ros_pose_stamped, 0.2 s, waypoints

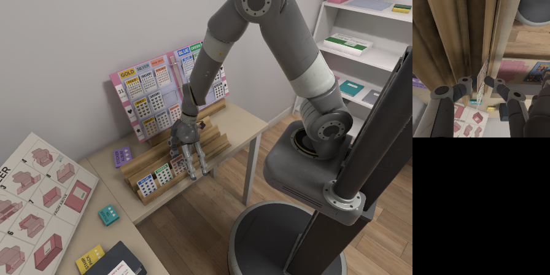R 487 202 846, 8 37 -93, -98 21 0, 12, tips 0 -19 176, 30 125 157, 0 16 178, -30 125 157. Base. Camera 8 639 1558, 44 -58 -68, -81 -59 -3
pose: {position: {x: 0.4875, y: 0.2016, z: 0.8457}, orientation: {x: -0.616, y: 0.764, z: 0.118, w: 0.150}}
gripper: {position: 0.0122}
thumb: {thumb_x: 0.0000, thumb_y: -0.0190, thumb_z: 0.1756}
index: {index_x: 0.0303, index_y: 0.1245, index_z: 0.1566}
middle: {middle_x: 0.0000, middle_y: 0.0165, middle_z: 0.1782}
ring: {ring_x: -0.0303, ring_y: 0.1249, ring_z: 0.1568}
base: {forward: 0.0000, left: 0.0000, turn_left: 0.000}

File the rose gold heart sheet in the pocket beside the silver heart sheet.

pose: {position: {x: 0.4875, y: 0.2016, z: 0.8465}, orientation: {x: -0.618, y: 0.762, z: 0.116, w: 0.153}}
gripper: {position: 0.0108}
thumb: {thumb_x: 0.0000, thumb_y: -0.0170, thumb_z: 0.1756}
index: {index_x: 0.0303, index_y: 0.1231, index_z: 0.1578}
middle: {middle_x: 0.0000, middle_y: 0.0140, middle_z: 0.1782}
ring: {ring_x: -0.0303, ring_y: 0.1248, ring_z: 0.1569}
base: {forward: 0.0005, left: 0.0000, turn_left: 0.000}
